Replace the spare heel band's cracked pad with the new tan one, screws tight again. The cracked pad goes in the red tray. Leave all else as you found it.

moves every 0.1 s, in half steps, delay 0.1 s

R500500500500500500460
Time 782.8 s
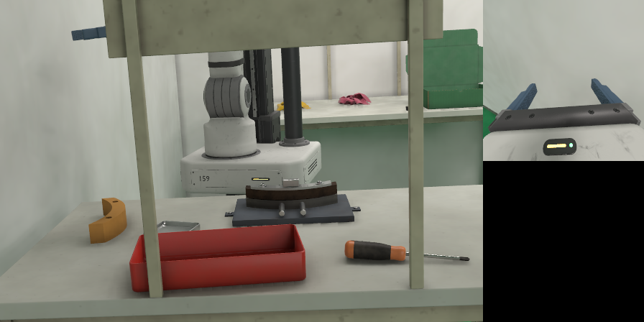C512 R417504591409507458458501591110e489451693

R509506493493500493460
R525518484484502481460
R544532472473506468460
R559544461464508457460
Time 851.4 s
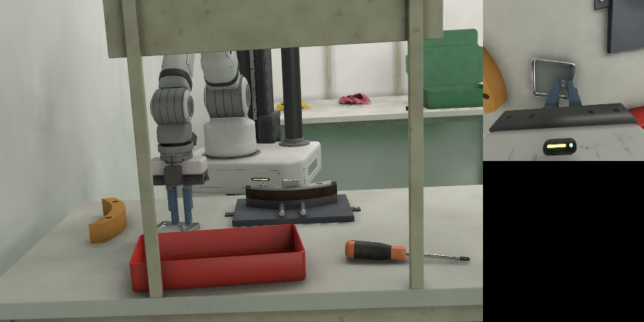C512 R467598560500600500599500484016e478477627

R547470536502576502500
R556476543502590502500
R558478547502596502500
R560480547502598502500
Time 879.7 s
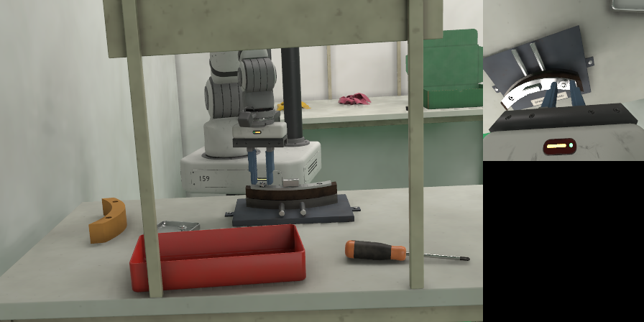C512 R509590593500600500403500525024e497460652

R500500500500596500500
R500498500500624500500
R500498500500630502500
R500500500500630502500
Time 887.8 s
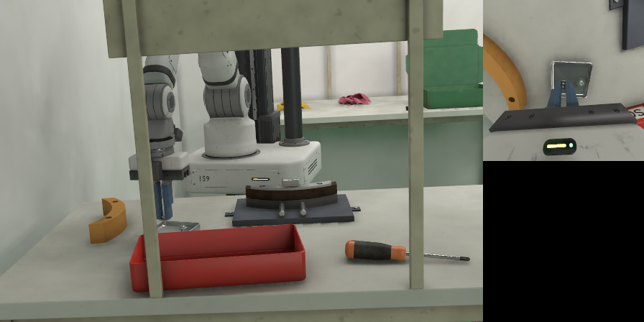C512 R458597563500600500597500476009e473475630

hold
R500510502
R500520502
R500524500
R500516498
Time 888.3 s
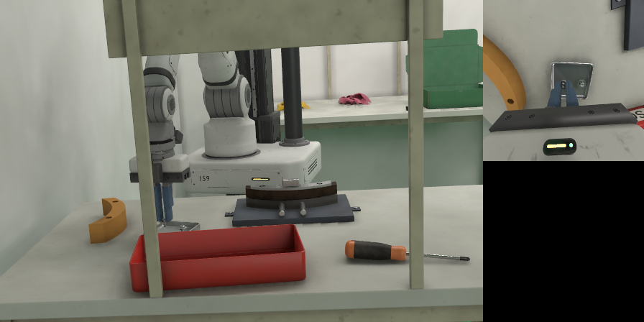C512 R458599564500600500597500477009e473476629

R500508500
hold
hold
R500502502500500500510
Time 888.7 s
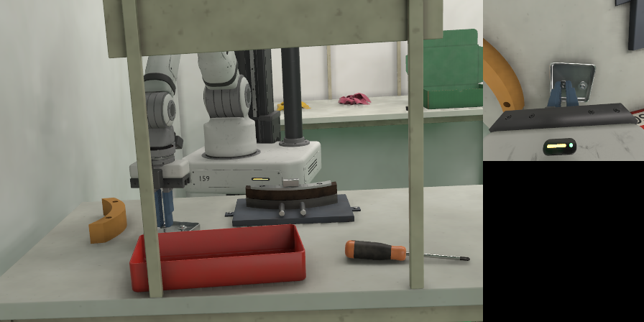C512 R458601563500600500597500477009e473477628

R500502502500500500507
hold
R500500500
R502488500
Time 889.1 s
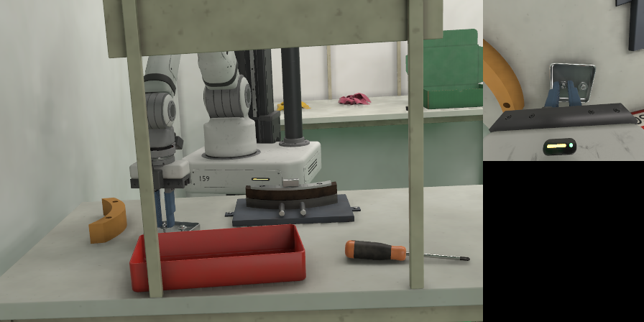C512 R458602563500600500597500477016e473477628

R502468502500502500500
R521456508501514494500
R552456521503534484500
R581464533506552475500
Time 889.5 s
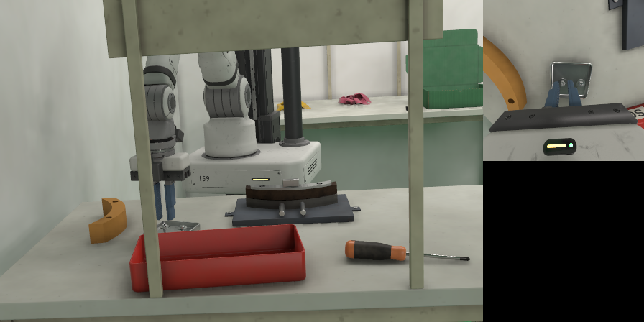C512 R459597564502600500596498473016e474474631

R598466539507560471500
R602466539511564469500
R604466539513564467500
R604468541517562466500
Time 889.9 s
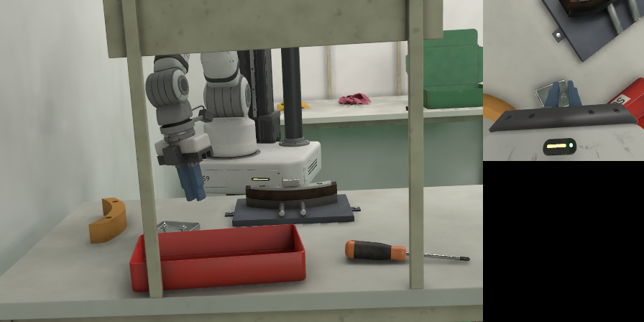C512 R477590571520598501577485439016e478468638

R604468541519562466500
R604466541523560464500
R604464539525560464500
R602464539529558465500
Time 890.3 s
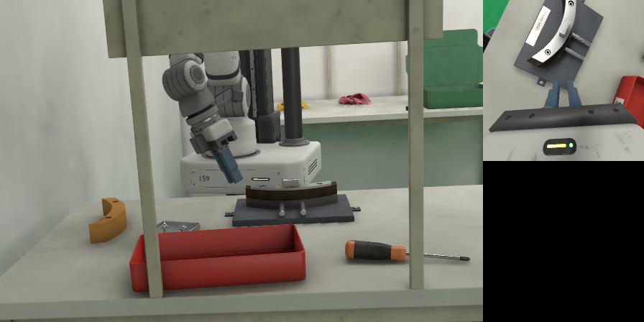C512 R497583580542591500540481410016e482464645

R598466539529554467500
R581478533526542472500
R556498523518528478500
R531510511511516487500
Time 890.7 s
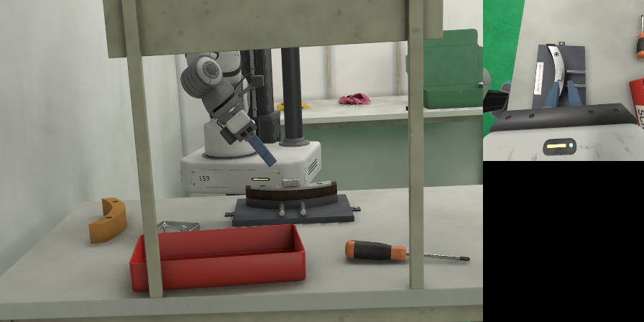C512 R516577587560580497502495400016e486460651

hold
hold
hold
hold
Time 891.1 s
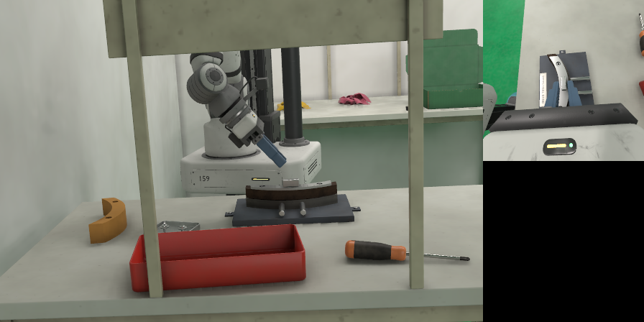C512 R520578589564576497495500400016e486461650

hold
R506516499500500500514
R512534499
R514542501
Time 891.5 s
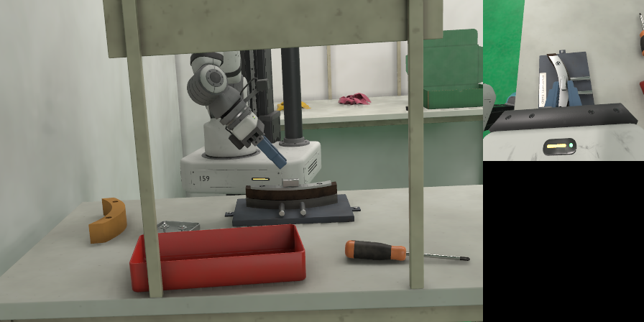C512 R521580589564576497495500400020e486461649

R514536499
R514530501
R512524499
R508514499
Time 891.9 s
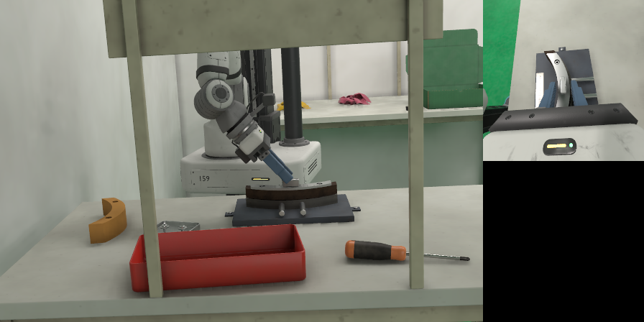C512 R524588589564576497495500400030e487465643

R502504500
hold
hold
R500500500500500500470
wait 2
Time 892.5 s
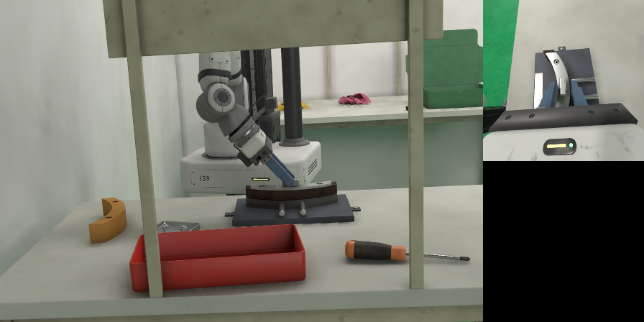C512 R524589589564576497495500400030e488465641

hold
hold
hold
hold
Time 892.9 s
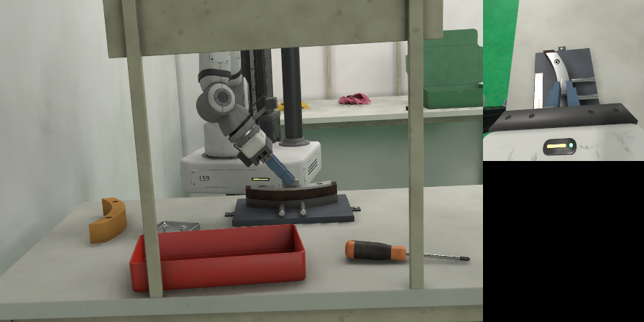C512 R524589589564576497495500400011e488465641

hold
R500478498
R503460494
R516450474
R532458451502498500500
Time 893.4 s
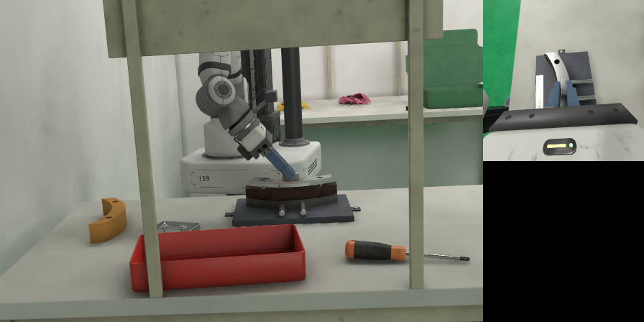C512 R525584588564577497495500400011e488464644

R546474426
R552490413502498500500
R558498408
R558500406500500500500
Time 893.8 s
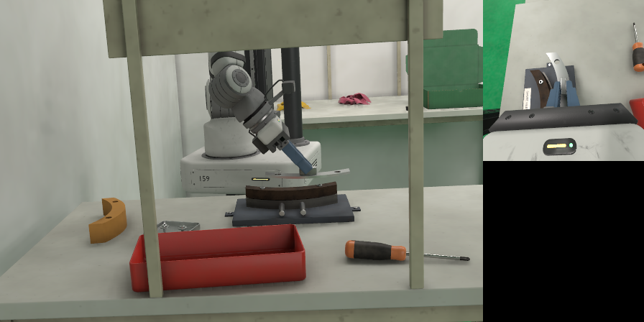C512 R534579573564577499497501400011e492466640

R556504409
R553512415
R546524426498502498500
R537536439
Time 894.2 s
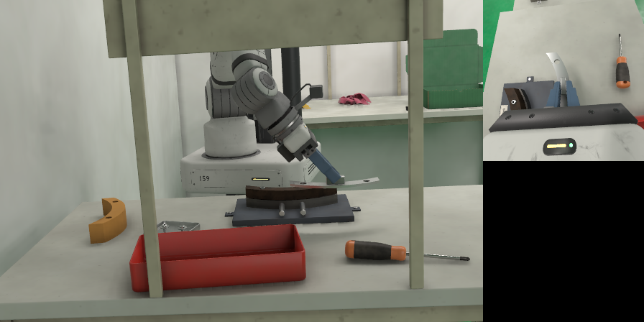C512 R546581556564577499497501400011e497475629

R526544456
R519548468498502500500
R510548479
R507546487
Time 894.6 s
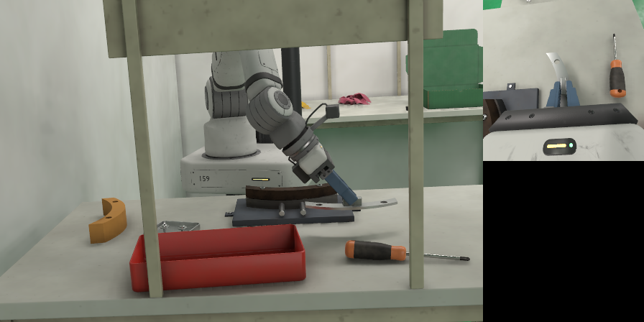C512 R551590547564577497496500400011e501484620

R503542494500502498500
R502540498
R500536500
R500530500
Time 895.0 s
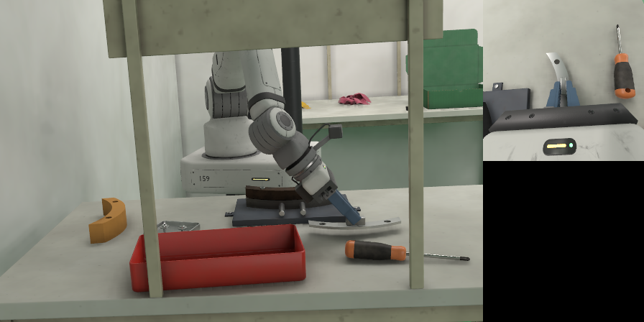C512 R552599546565576497495500400011e502490615

R500516500
hold
hold
R500502502500500500529
hold
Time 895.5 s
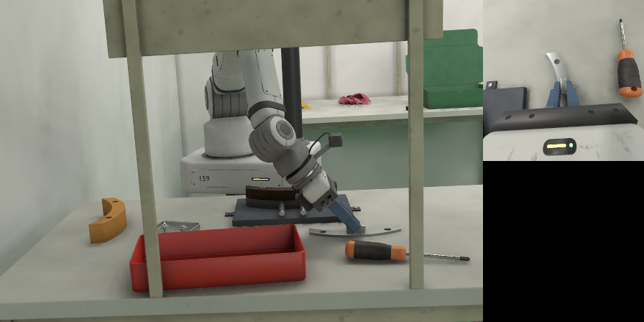C512 R552602546565576497495500400011e502492613

hold
R500500500
hold
hold
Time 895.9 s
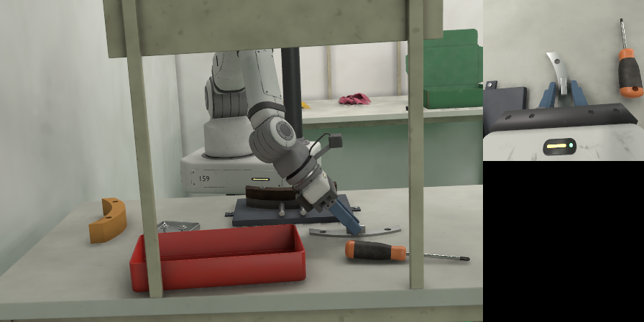C512 R552603546565576497495500400034e502492613

R498496500498498502500
R492476505496494502500
R485454509492486505500
R478452520481470510500
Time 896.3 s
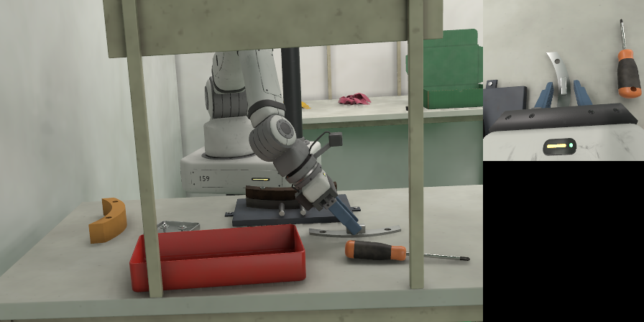C512 R552601546564577497496499400040e502491614

R475462530469452515500
R475476538465442515500
R477484538465438515500
R479488538465438515500
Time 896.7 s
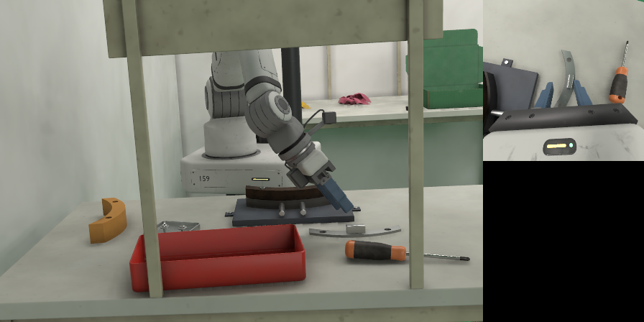C512 R547593551558582500525482405040e501483620

R481488536467436517500
R479488538469436517500
R479488536469436515500
R479488536471434513500
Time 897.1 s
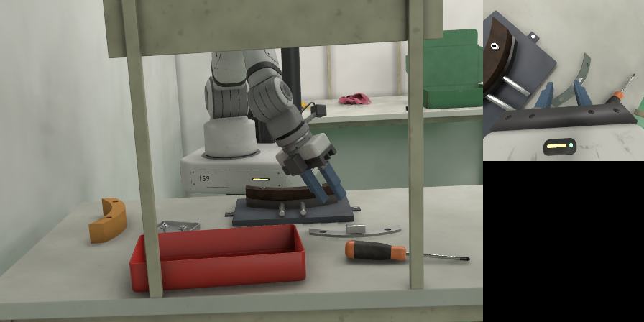C512 R543591559548588503565467431040e501478626

R479486536473434514500
R479488536475432514500
R479488536475432512500
R479488536477432512500
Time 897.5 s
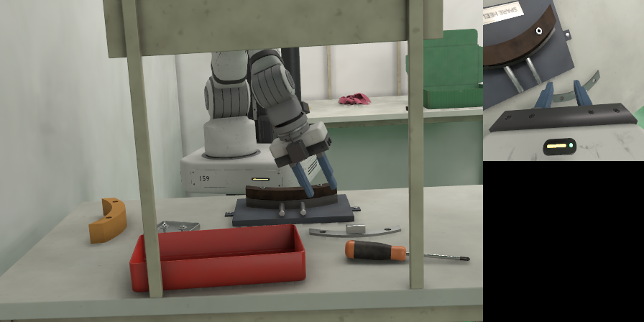C512 R538588566537593505590465475040e502473632

R479486534479432514500
R479488534481430514500
R479488534481430512500
R479488534483430512500
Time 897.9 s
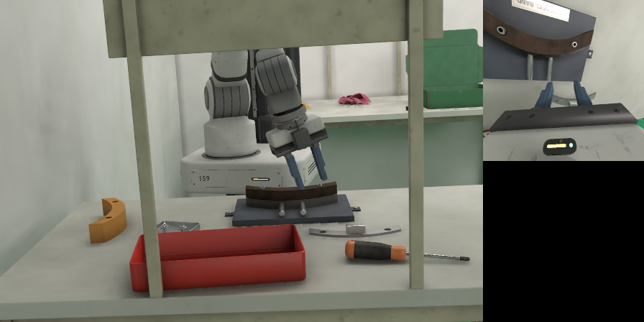C512 R534586573526596506593473525040e502468638

R479486534485430513500
R481486534487430513500
R481486534487430513500
R479486534489430511500
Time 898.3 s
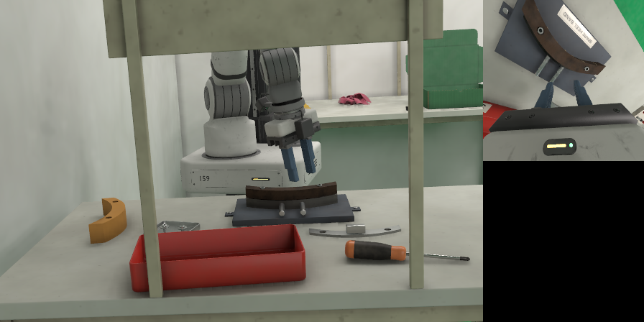C512 R530583579515599505571486569040e502464645

R479486532489430513500
R481488532491432513500
R483492530493436513500
R486504521497450508500
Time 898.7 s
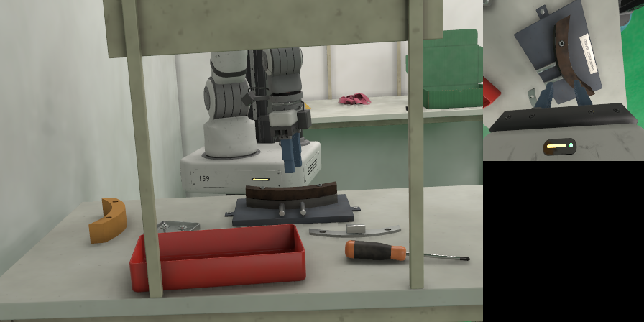C512 R526581586505600502531497595040e502461652

R491514513499468506500
R495514507500484502500
hold
R500500500500500500500
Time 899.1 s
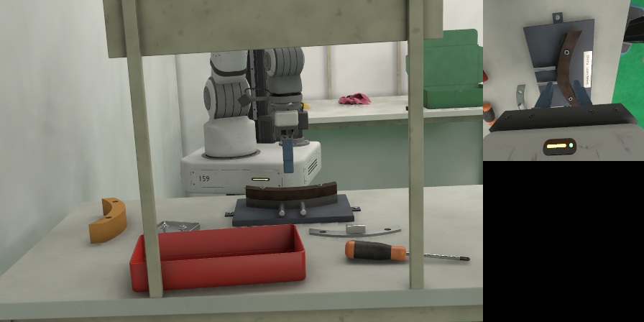C512 R524582589500600500505500600040e502460654

hold
hold
hold
hold
